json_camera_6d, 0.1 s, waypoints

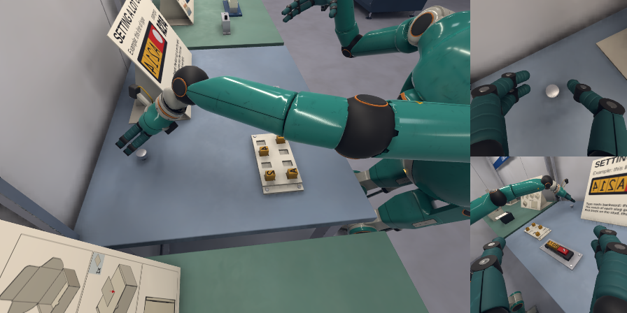R 221 -430 701, -55 76 -33, -77 -31 56, 126, tips 0 -75 146, 12 74 147, -12 74 147. L -248 -44 581, -70 39 60, 32 -57 75, 55, tips 0 37 145, 12 -35 146, -12 -35 146. Base. Camera 495, 0 -64 -77
{"right": {"position": [0.221, -0.430, 0.701], "rotation": [-0.324, -0.565, -0.759, -0.768, -0.312, 0.559], "gripper": 0.126, "thumb": [0.000, -0.075, 0.146], "index": [0.012, 0.074, 0.147], "middle": [-0.012, 0.074, 0.147]}, "left": {"position": [-0.248, -0.044, 0.581], "rotation": [-0.632, -0.724, -0.275, 0.325, -0.570, 0.755], "gripper": 0.055, "thumb": [0.000, 0.037, 0.145], "index": [0.012, -0.035, 0.146], "middle": [-0.012, -0.035, 0.146]}, "base": [0.000, 0.000, 0.000]}

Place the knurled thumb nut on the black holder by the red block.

{"right": {"position": [0.220, -0.430, 0.701], "rotation": [-0.324, -0.565, -0.759, -0.768, -0.312, 0.560], "gripper": 0.126, "thumb": [0.000, -0.075, 0.146], "index": [0.012, 0.074, 0.147], "middle": [-0.012, 0.074, 0.147]}, "left": {"position": [-0.249, -0.038, 0.588], "rotation": [-0.629, -0.730, -0.267, 0.332, -0.563, 0.757], "gripper": 0.047, "thumb": [0.000, 0.032, 0.145], "index": [0.012, -0.031, 0.146], "middle": [-0.012, -0.031, 0.146]}, "base": [0.000, 0.000, 0.000]}
